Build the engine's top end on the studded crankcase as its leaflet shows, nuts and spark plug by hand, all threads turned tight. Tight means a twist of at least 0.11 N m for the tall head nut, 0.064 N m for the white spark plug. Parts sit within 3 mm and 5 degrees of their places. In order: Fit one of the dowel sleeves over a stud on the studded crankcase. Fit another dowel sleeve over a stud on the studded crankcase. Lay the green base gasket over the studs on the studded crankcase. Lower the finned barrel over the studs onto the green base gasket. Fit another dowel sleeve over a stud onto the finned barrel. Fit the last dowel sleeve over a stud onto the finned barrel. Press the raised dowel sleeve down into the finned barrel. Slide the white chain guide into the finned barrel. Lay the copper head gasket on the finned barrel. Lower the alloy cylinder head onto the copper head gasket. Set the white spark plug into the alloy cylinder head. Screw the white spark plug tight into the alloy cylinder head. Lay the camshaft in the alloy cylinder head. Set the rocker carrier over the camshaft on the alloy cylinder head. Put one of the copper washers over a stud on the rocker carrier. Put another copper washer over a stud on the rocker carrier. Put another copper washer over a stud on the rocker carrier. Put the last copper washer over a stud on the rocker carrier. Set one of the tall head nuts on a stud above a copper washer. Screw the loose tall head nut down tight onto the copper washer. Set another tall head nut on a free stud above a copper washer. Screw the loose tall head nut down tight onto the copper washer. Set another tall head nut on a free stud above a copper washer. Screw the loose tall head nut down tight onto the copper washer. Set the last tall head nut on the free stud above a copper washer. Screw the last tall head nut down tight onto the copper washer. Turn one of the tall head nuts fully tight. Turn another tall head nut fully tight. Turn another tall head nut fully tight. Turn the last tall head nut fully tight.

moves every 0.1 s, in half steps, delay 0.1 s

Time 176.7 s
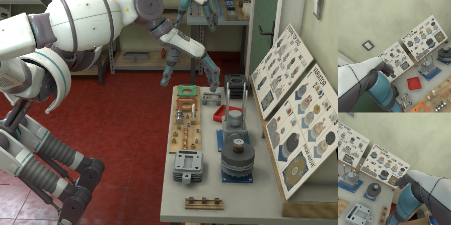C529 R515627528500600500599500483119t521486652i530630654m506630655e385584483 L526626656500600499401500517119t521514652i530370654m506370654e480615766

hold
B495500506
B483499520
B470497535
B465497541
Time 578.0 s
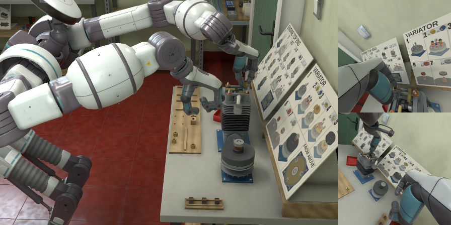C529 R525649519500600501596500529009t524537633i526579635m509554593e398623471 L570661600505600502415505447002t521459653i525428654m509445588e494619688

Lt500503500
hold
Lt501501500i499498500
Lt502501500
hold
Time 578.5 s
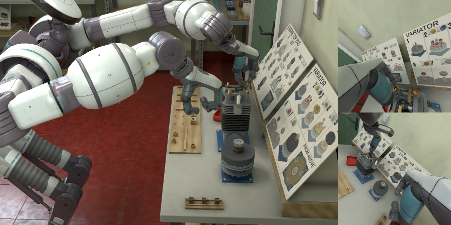C529 R525649519500600501596500529009t524537633i526579635m509554593e398623471 L570661600505600502415505447009t522463653i524422654m509445588e494619688

Lt501497499i499503499
Lt501492499i501508499
Lt501488498i501511498
Lt499489498i502510498
hold
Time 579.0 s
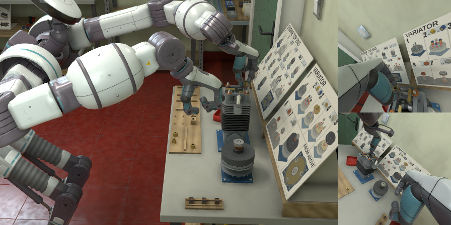C529 R525649519500600501596500529009t524537633i526579635m509554593e398623471 L570661600505600502415505447003t523460653i524427654m509445588e494619688

hold
Li501508498
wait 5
Lt501490498
Lt501495499i500503499
Lt500501500i499497500
Lt500503499i500495500
hold
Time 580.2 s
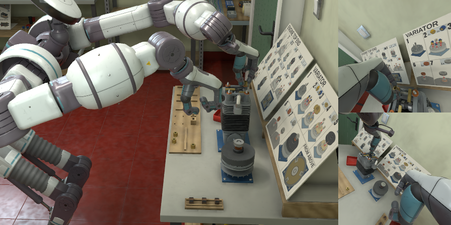C529 R525649519500600501596500529009t524537633i526579635m509554593e398623471 L570661600505600502415505447005t522461653i524426654m509445588e494619688

hold
Lt499501500
hold
Lt500500501
Lt500499501i499499501m500500504
Lm499500505
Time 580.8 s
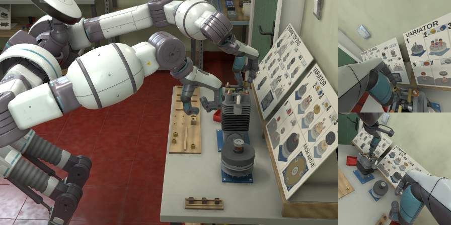C529 R525649519500600501596500529009t524537633i526579635m509554593e398623471 L570661600505600502415505447009t522463653i525423654m509445588e494619688

Lt500502500i499497500
L500486500
L500468500t500502500m500500501e493478497
L500456500e491472496
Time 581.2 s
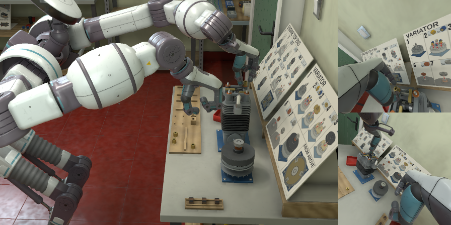C529 R525649519499600501596500529009t524537633i526579635m509554593e398623471 L570659600505600502415505447011t522464653i524420655m508445592e494619688

L498456500e493476493
L500472500
hold
hold
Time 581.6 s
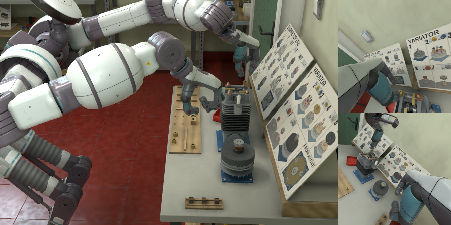C529 R525648519500600501596500529009t524537633i526579635m509554593e398623471 L570651600505600502415505447012t521465653i523420655m508445593e493614687

hold
L478486500
L451472502
L425472501e488464529
